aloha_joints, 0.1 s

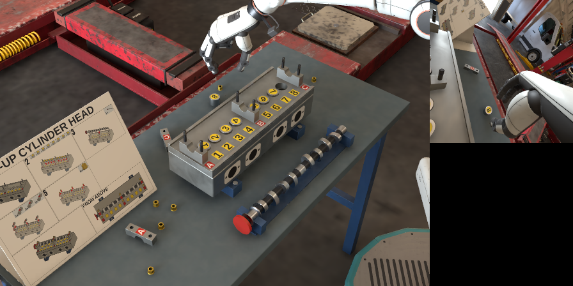R joints 29 33 71 8 50 -57, 746 -310 163, 1 -10 -100, 100 3 0, 52, tips 21 30 177, 34 103 178, 9 103 178, -14 58 91, -31 57 83. Torso joints 416. Base. Camera 691 1104 1178, 5 -73 -68, -100 -7 0
[0.513, 0.568, 1.238, 0.133, 0.881, -0.998, 0.38, 0.021, 0.030, 0.177, 0.034, 0.103, 0.178, 0.009, 0.103, 0.178, -0.014, 0.058, 0.091, -0.031, 0.057, 0.083, 0.416, 0.000, 0.000, 0.000]

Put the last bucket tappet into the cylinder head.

[0.528, 0.674, 1.128, 0.203, 0.907, -1.155, 0.38, 0.021, 0.029, 0.177, 0.034, 0.103, 0.178, 0.009, 0.103, 0.178, -0.014, 0.058, 0.093, -0.031, 0.056, 0.084, 0.416, 0.000, 0.000, 0.000]
